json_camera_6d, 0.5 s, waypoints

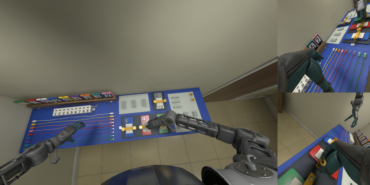R 110 276 768, 0 37 93, -95 28 -11, 23, tips 15 28 124, 24 65 126, 7 66 125, -10 43 56. L -423 283 650, 0 37 93, -44 84 -33, 96, tips 15 12 123, 21 -106 124, 4 -106 125, -13 -107 122. Base. Head -9 69. Camera 864, 0 -36 -93
{"right": {"position": [0.110, 0.276, 0.768], "rotation": [0.299, 0.888, -0.350, -0.954, 0.277, -0.112], "gripper": 0.023, "thumb": [0.015, 0.028, 0.124], "index": [0.024, 0.065, 0.126], "middle": [0.007, 0.066, 0.125], "ring": [-0.010, 0.043, 0.056]}, "left": {"position": [-0.423, 0.283, 0.650], "rotation": [0.899, 0.406, -0.164, -0.437, 0.837, -0.328], "gripper": 0.096, "thumb": [0.015, 0.012, 0.123], "index": [0.021, -0.106, 0.124], "middle": [0.004, -0.106, 0.125], "ring": [-0.013, -0.107, 0.122]}, "base": [0.000, 0.000, 0.000], "head": [-0.151, 1.199]}

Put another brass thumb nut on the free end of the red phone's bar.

{"right": {"position": [0.110, 0.277, 0.768], "rotation": [0.926, 0.352, -0.136, -0.377, 0.860, -0.343], "gripper": 0.034, "thumb": [0.015, 0.023, 0.124], "index": [0.024, 0.072, 0.125], "middle": [0.007, 0.072, 0.125], "ring": [-0.010, 0.040, 0.064]}, "left": {"position": [-0.423, 0.283, 0.650], "rotation": [0.899, 0.406, -0.164, -0.438, 0.837, -0.328], "gripper": 0.096, "thumb": [0.015, 0.012, 0.123], "index": [0.021, -0.106, 0.124], "middle": [0.004, -0.106, 0.125], "ring": [-0.013, -0.107, 0.122]}, "base": [0.000, 0.000, 0.000], "head": [-0.153, 1.199]}
